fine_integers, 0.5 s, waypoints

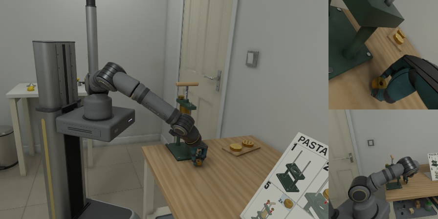R 569 -81 21, 0 0 -100, 64 77 0, 12, tips 12 22 104, 12 56 105, 6 38 53. Base. Camera 651 -938 503, -26 92 -30, 96 28 5
56945,-8115,2148,-10575,-29516,-47,1210,1242,2209,10432,1237,5599,10516,581,3761,5282,0,0,0

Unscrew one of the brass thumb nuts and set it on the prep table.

56950,-8154,1361,-10421,-29619,-66,0,1363,3498,10085,1418,4315,10135,580,3712,5351,0,-25,-6
